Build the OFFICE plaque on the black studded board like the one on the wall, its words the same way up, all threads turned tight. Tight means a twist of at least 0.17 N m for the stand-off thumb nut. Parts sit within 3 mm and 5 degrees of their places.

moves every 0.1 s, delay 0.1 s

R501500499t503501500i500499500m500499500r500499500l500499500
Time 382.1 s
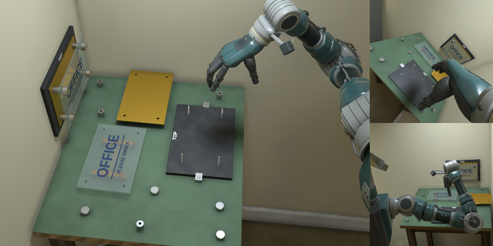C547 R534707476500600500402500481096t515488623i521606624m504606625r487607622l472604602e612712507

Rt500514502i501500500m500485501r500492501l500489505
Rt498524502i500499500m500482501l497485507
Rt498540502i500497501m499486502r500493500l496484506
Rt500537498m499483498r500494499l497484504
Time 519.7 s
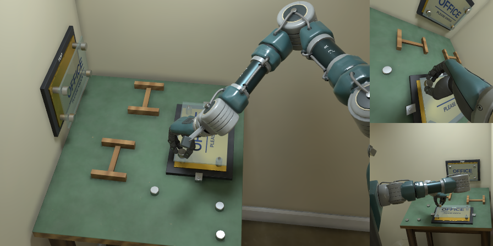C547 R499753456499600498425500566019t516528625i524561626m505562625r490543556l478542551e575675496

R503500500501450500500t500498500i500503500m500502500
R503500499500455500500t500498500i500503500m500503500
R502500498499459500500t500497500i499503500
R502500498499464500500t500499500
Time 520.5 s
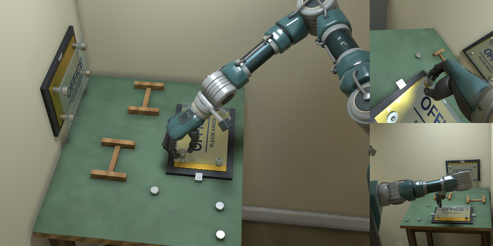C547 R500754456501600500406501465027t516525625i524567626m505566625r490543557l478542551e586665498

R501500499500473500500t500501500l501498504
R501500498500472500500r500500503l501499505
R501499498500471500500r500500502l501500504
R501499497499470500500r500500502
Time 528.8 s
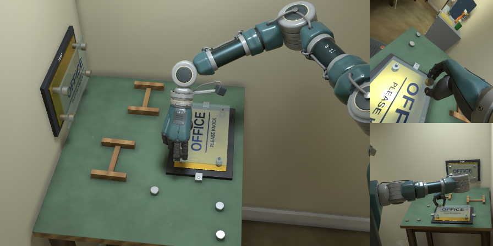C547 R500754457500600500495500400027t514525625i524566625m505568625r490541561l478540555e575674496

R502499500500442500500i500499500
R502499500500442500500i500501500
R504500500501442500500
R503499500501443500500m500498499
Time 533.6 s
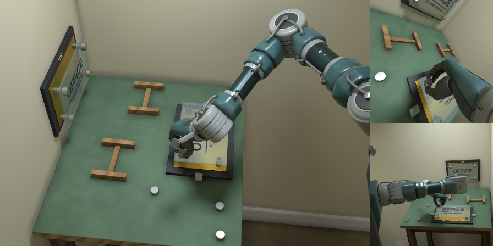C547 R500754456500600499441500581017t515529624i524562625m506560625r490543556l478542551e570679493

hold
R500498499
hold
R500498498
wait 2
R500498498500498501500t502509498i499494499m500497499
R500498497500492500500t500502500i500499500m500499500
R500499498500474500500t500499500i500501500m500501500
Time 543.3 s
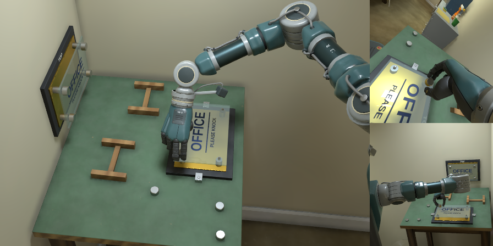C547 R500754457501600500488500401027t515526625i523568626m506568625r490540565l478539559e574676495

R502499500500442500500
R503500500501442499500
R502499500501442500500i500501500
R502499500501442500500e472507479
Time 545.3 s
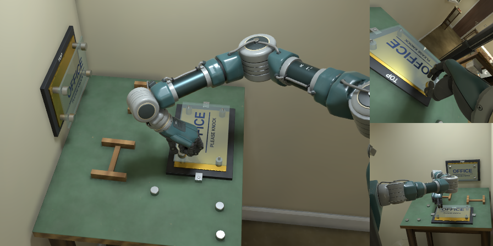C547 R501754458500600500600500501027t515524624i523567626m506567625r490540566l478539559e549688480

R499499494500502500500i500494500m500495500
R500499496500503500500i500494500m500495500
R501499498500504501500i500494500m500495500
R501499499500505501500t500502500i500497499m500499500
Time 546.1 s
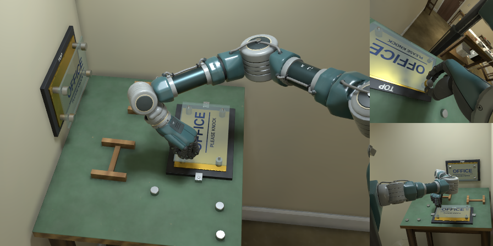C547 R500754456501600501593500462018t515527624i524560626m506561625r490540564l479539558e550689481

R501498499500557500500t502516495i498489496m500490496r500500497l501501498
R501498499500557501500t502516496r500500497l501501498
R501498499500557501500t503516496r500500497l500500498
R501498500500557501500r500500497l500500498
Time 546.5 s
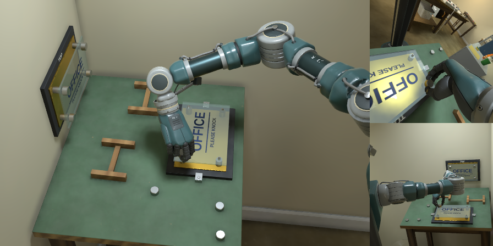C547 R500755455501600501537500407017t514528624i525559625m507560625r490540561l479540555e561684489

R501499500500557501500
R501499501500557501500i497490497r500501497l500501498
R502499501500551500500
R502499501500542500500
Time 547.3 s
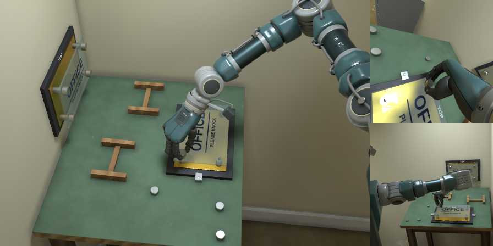C547 R500755455501600499420500439017t515529624i524560626m507561626r490541557l478542551e583666498

R504500502501524499500
R505500502501524499500
R505500502501525500500e503503501
R504500501502528500500e503508502
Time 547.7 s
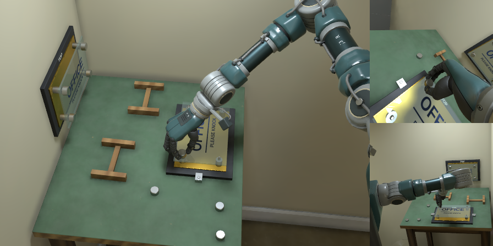C547 R500755456502600498405501470017t516529624i525560626m507561626r490542556l478542551e585663498

R503499501502531500500m499488495r500501500
R503499501502533500500
R502499501502541500500
R502499500502550500500
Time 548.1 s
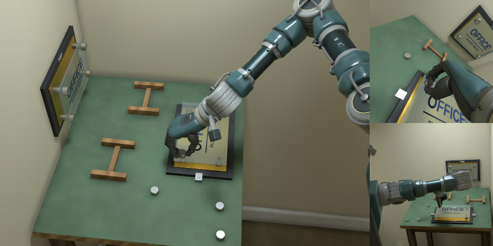C547 R500755456501600498401501513017t517529624i525560626m507561626r490543556l478542551e584666498

R502499500501556500500
R502499500501555500500
R502498499502537499500
R503498499502516499500t500513496i497489496m499492496
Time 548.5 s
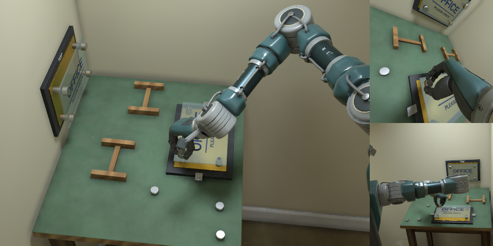C547 R499754456499600498436501577017t517528624i525559626m507560626r490543556l478542551e573677495

Rt500511497i497491497
Rt500513496i497490496
Rt500512497i497491497m499493497
R502499498500497500500t500504499i499496499m500497499
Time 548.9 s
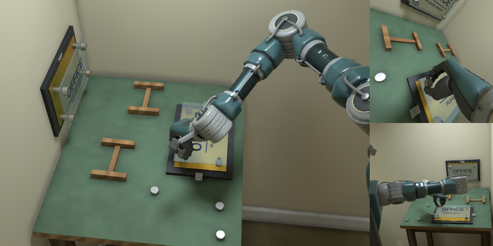C547 R499754456500600499442501581017t517528624i525560626m506560625r490543556l478542551e570680494

R502499498500493500500t500499500i501500500m501500500
R502499499500476500500t500498500i501501500m501501500
R502500499500456500500t500498500i500501500m500502500
R502500499500444500500t500498500i500502500m500502500
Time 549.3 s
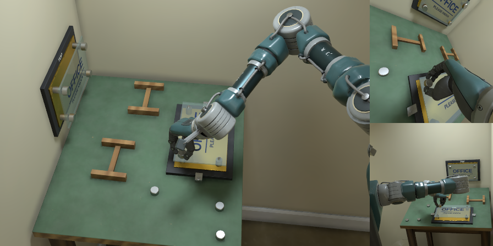C547 R500754456500600499426501567021t518526624i526562627m507561626r490543556l478542551e573677495

R503500498500443500500t499496500i499504499m500506499r500500501l500500501
R502501498500452500500t499498500i499506498r500499502
R502501499500462501500t498501500r500498506l501498505
R502500499499469501500t498503500i499503499r500499504l500499503
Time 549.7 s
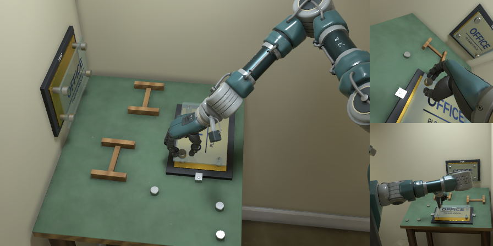C547 R500755456502600499400502502029t517523624i524568625m507567625r490542558l478542552e584666498

R501499500499472500500t498502500i499502500r500499507l501498506
R500499501500474500500t499506499i499498500m499497500r500499504
R500499500500475501500t500511497i499494499m499495498r500500501l501500501
R502499500500476501500t501514496i499492499m499493498r500500497l501500497
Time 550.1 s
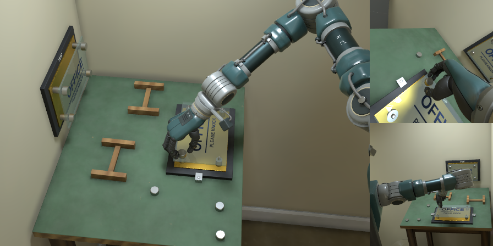C547 R500755456502600499407501464024t515528624i523569625m506566625r490540565l479539559e585663498

R502499499500477500500t500496501i501499501m500502501r500500502l500500501
R502499499500476500500t499493502m501504502r500500502l500500502
R502499498500471500500t499492502r500500502l500500502
R503500499500466500500t500496501r500500501l500500501
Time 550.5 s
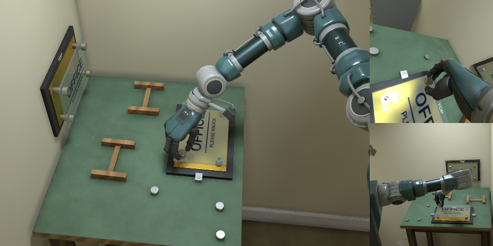C547 R500755457502600499424501435026t515527624i524569626m506567626r490540565l479539559e584665498

R502500498500462500500t500499500m500500499
R502500498500456500500t500501499i499497499
R502499499500448500500
R502499500500443500500t500501500m500498500
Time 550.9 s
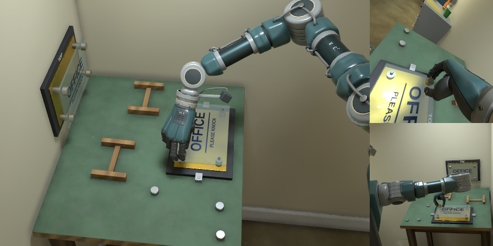C547 R501755457501600500470500404027t515526624i524567626m507569625r490540566l478539559e578672497

R502499500500442500500
R503500500500442500500e461524478
R503499500500442500500i500501500
R503499500501442500500m499498499
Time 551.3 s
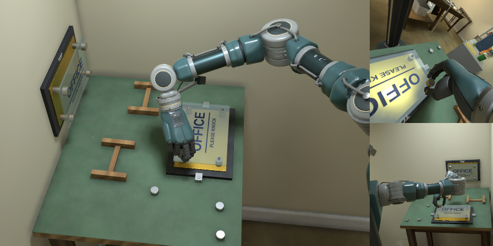C547 R501755457500600500549499413025t515527624i523566625m507568626r490540566l478539559e564684490

R503500500501442500500
R502500500501442500500m500500499
R502500500501444500500m501501500
R502499499501461500500
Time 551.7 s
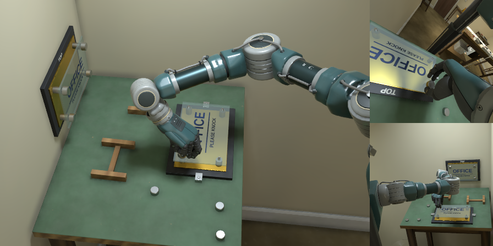C547 R501755458500600499597500476026t515526624i524567625m506566624r490540566l478539559e552689482

R502499499501482499500
hold
hold
R500500496501501501500i500499500m500499500
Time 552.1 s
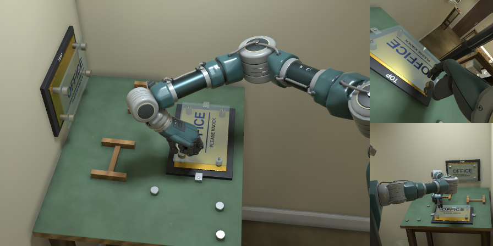C547 R501754458501600500600499501027t516525625i524567625m507567625r490540566l478539559e549689480

R499499493i500496500m500496500
R499499494500502501500
R500499497500503500500i500496500m500496500
R501500500500504500500i500496500m500496500
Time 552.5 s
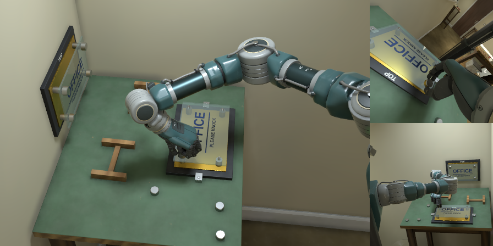C547 R500754456500600500600500499023t515526625i524564625m507564625r490540566l478539559e548690479

R501500499500507500500i500496500m500496500
R501500499500525501500t500502500i500499500m499500500e505497505
R501499499500544501500t501508498i499498499m499498499r500500499l500500499
R501499500500555500500t501515496i499494498m499495498r500500497l501500497
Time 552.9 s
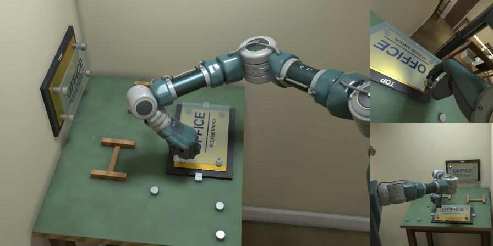C547 R500755456500600501597500475021t515526625i524562626m506562625r490540566l478539559e549689480

R502499500500557500500t502517495i499492497m500493497
R502499499500557500500r500500497l501501497
R502499499500557500500t504516496i498491498m500492497r500500497l501500498
R502498499500557501500i498492498l500500498
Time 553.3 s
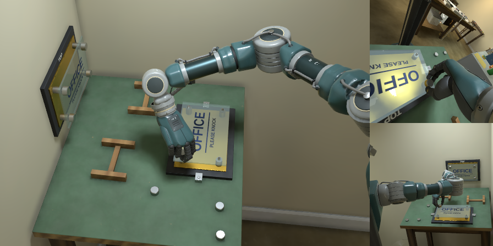C547 R500755456501600501550500413017t513529624i524561625m506561625r490540562l479540556e559687487

R502498499500557501500r500500497l500500498
R502499500499558501500l500500498
R502499500499556501500
R502499500500548501500t505516495r500501497l500501498
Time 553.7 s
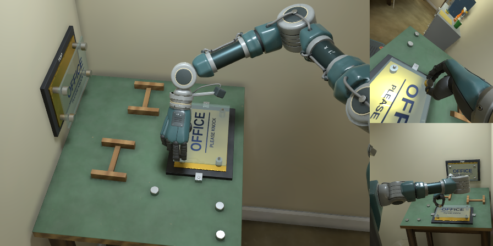C547 R500755456502600500472500404017t513529624i524561625m506561625r490540559l479540554e574676496

R502500500500540500500
R503500500500535500500
R503500500500531500500
R503500500501527500500t504515496m500491496r500501499l500501499e508492502
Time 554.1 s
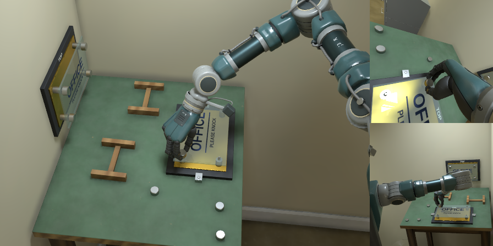C547 R500755456502600499425501434017t514530624i524562626m506562625r490541557l478541552e582666498

R504500500501524500500
R504500501501524500500
R505500501500524500500r499502499
R504500500501525500500
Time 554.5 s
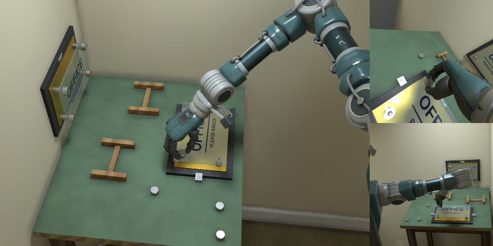C547 R500755456501600498407501464017t515531624i524563626m507562625r490542556l478542551e585663498

R503500500501527500500
R502499500502530500500
R501499500502532500500
R501499500501540500500
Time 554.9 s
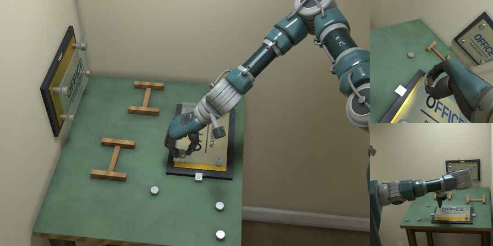C547 R500755456501600498400501502017t516531624i524563626m507562625r490543556l478542551e585664498

R501499500501549500500
R500499499501556500500
R500499499501555500500
R501499499501537500500t501515496i498489496
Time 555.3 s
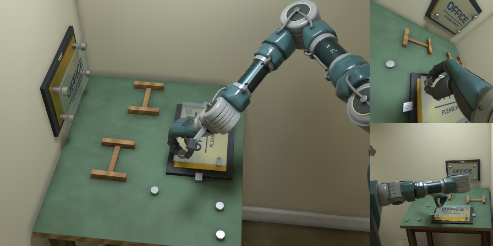C547 R500755456500600499424501565017t516530624i524562626m507561625r490543556l478542551e577674496

R501498499501516500500
hold
hold
R501498500500500500500
hold
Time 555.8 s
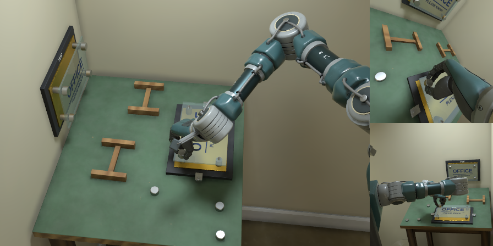C547 R500755456500600499441500581017t515529624i524561625m507561625r490543556l478542551e570681494

R501499499500499500500t501509498i499495498m500496498
R501500498500497500500t500501500i500499500m500499500
R501500498500486500500t500499500i500501500m500501500
R501500499500466500500t500498500i500502500m500502500
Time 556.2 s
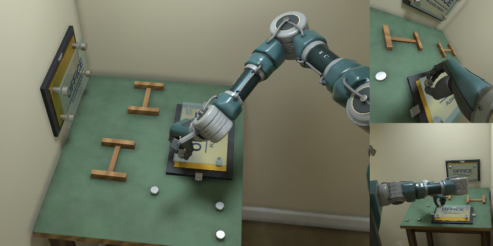C547 R500755456500600499440501580018t515528625i524562625m507561625r490543556l478542551e571680494

R502501499500450500500t500498500i500502500m500502500
R503501499500443500500t500498500i500503500m500503500
R503501499500447500500t499497500i500504500m500504500
R502501499500458501500
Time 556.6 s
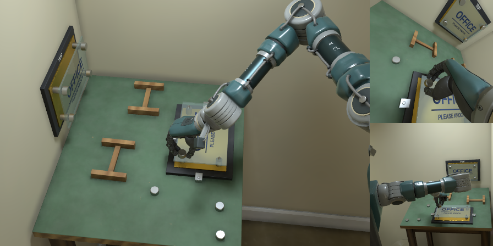C547 R500755456501600499405501532023t516526625i524564625m506564625r490543556l478542551e580670497

R502501499499467501500
R501501499499471500500
R501501500500473500500m500499500
R501501501500475500500i500499500
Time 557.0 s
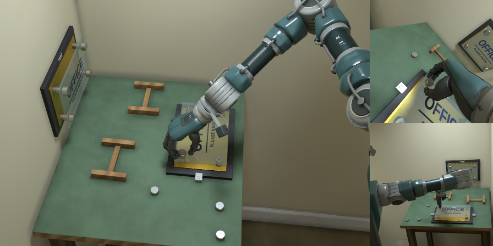C547 R500755455501600499402501480028t516524625i524567625m506566625r490543556l478542551e585663498

R502501501500477500500
R502501501500477500500t499499499
R502501500500477500500
R503501500500474500500
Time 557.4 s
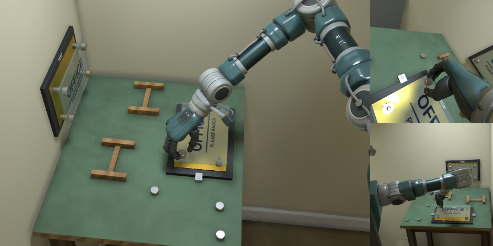C547 R500755456501600499414501449028t515524624i524567625m506566625r490543556l478542551e584663498

R503501499500469500500t500502500
R503501498500464500500i500498500
R503501498500459499500i500497500
R504501499500451499500i500497500
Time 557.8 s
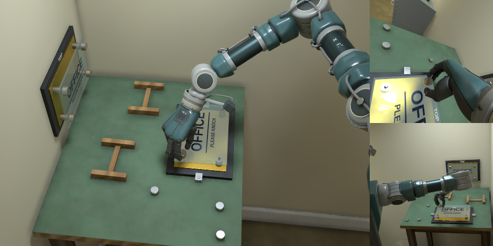C547 R500755457501600500441500419028t515525624i524568626m506566625r490543556l478542551e581668498

R504501499500445499500i500497499
R504501499500442499500i500497499e461533482
R504501500501441499500
R503501501501441500500
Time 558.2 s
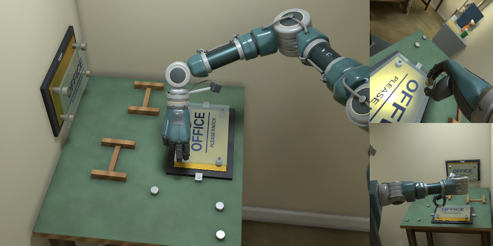C547 R500755457501600499509499400026t516526624i524566625m506567626r490543556l478542551e570680494

R504501501501441500500i500501500m501498499
R503501501501442500500
R502501500502442499500t499499501
R501500500502442499500i500501501
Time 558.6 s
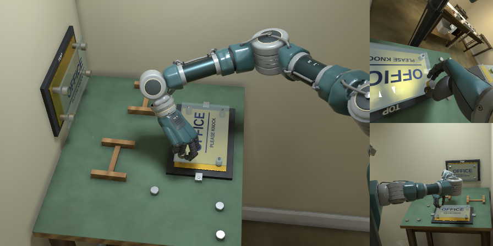C547 R501755457500600499579500439025t516526624i524566625m507566625r490543556l478542551e556688485

R501500499501450500500t499498501i500501501e484500488
R501501499501471500500m499501500
R501501500501489500500t497499501
R501501500t497500500
